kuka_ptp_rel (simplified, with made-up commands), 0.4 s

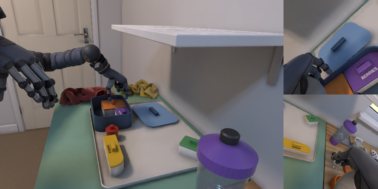R joints 119 18 -82 125 87 -98 106, 372 8 255, 0 0 -100, 100 0 0, 96, tips 15 -12 123, 21 106 124, 4 106 125, -13 107 122, -28 104 102. L joints 24 74 -16 118 50 -83 49, 493 432 92, -2 6 -100, -94 -35 0, 38, tips 15 -10 125, 16 -83 126, 7 -43 73, -10 -41 63, -21 -39 58. Torso joints 539. Camera 634 -342 412, -4 93 -36, 100 6 3

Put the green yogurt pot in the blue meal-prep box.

R: PTP_REL {A1 0.05, A2 -0.17, A3 0.01, A4 -0.07, A5 0.04, A6 -0.05, A7 0.08}
L: PTP_REL {A1 18.39, A2 -18.26, A3 -13.45, A4 -9.73, A5 -9.80, A6 -6.57, A7 -15.08}
L: GRIP(38.4)
L: SET_ring({ring_x 0.1, ring_y 0.3, ring_z 1.2})
L: SET_little({little_x -0.2, little_y 0.3, little_z 1.2})
